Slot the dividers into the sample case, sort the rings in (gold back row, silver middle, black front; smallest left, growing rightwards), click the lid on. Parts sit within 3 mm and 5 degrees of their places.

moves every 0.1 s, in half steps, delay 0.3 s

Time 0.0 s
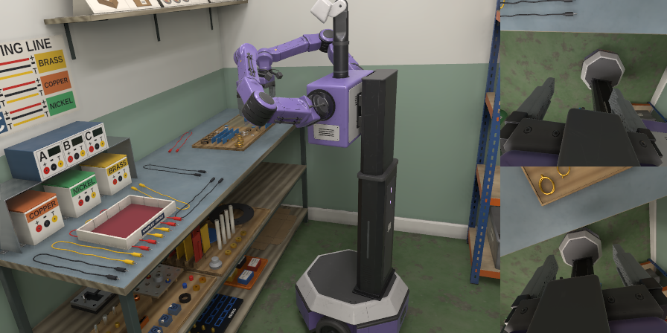C522 R511625759500600500554500584094e590558785 L491607654500600500553500585094e500585577

hold
B505500505
B517500517
B530501529
B533501532
B523501523
B509500511
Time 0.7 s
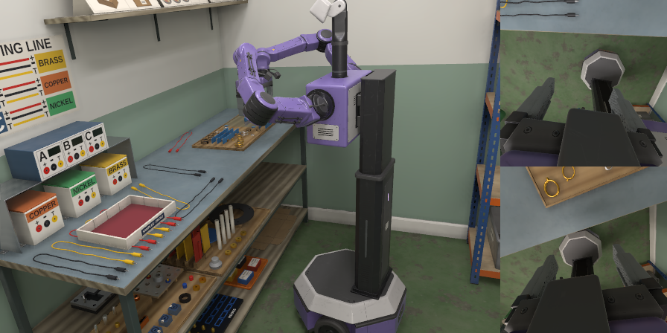C522 R506624758499600500551500586094e586558786 L490607653499600500551500586094e500585577

B501500510
B499500521
B499500535
R490504499 L490504499 B500500547
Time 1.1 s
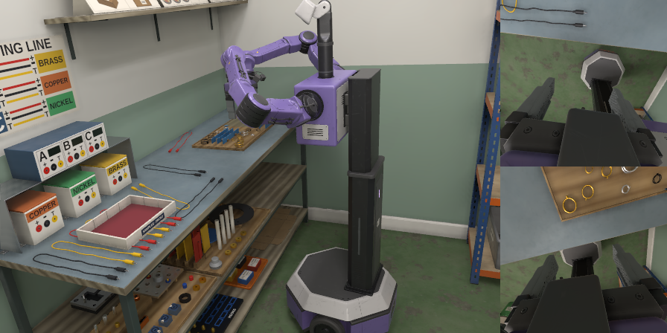C522 R491625757501600500546500589094e569559790 L481608651501600500545500589094e498585575

B500500557
R499500496 B500500566
R506496495 L507498496 B500500572
L507498498 B500500576
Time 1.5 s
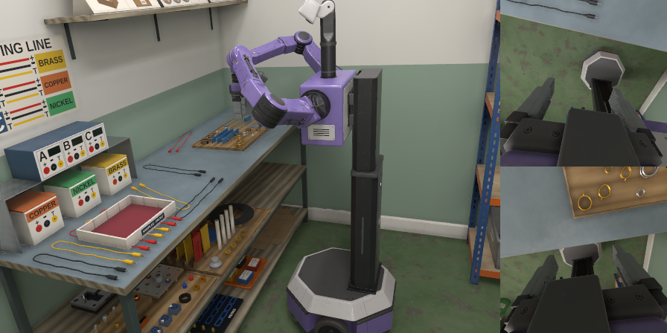C522 R486625748500600500538500593094e559558788 L485607642500600500537500593094e508585568

B499500578
B500500578
B500500576
B500500572
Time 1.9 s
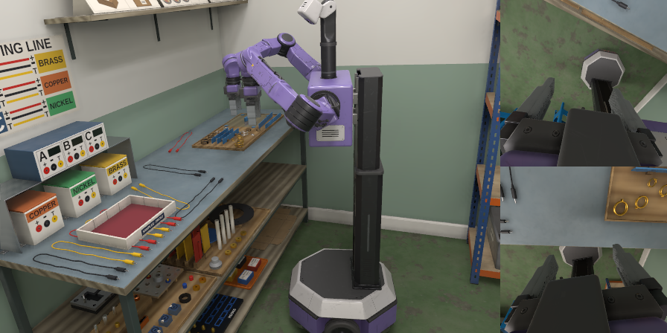C522 R472624722500600500515500599094e537558780 L497607619500600500514500599094e532585554

B500500565
B500500557
B500500547
B500500536
